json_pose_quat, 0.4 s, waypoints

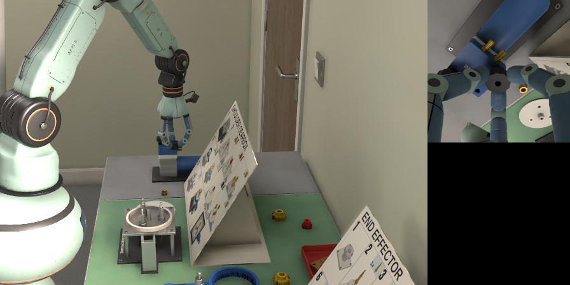R 413 185 120, 0 0 -100, -10 -100 0, 21, tips 0 -20 146, 16 9 146, -15 8 146. Base. Camera -162 -1460 878, 36 84 -40, 92 -39 0
{"arm": {"position": [0.413, 0.185, 0.120], "rotation": [0.001, 0.999, -0.049, 0.000], "gripper": 0.021, "thumb": [0.000, -0.020, 0.146], "index": [0.016, 0.009, 0.146], "middle": [-0.015, 0.008, 0.146]}, "base": [0.000, 0.000, 0.000]}

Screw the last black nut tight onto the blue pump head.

{"arm": {"position": [0.413, 0.184, 0.121], "rotation": [0.001, 0.977, -0.215, -0.001], "gripper": 0.006, "thumb": [0.000, -0.006, 0.140], "index": [-0.001, 0.000, 0.136], "middle": [0.003, 0.001, 0.136]}}
